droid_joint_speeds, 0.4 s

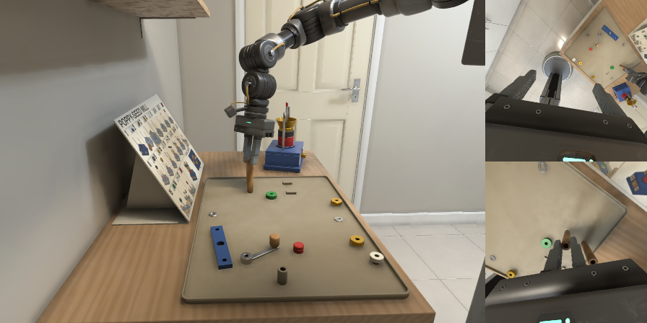R joints 42 75 -65 95 -59 -12 -93, 418 -545 970, 16 5 -99, 27 -96 0, 17. L joints 154 -13 -132 87 -26 64 -156, 455 -50 1431, 0 0 -100, 0 -100 0, 110. Torso joints 935. Base. Camera 876 193 1275, -48 -81 -34, -86 51 -1

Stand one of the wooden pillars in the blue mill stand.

[0.08, 0.07, 0.05, 0.12, -0.14, 0.02, 0.09, 0.93, 0.00, 0.00, 0.00, 0.01, 0.00, 0.00, 0.00, 0.00, 0.000, 0.000, 0.000, 0.000]
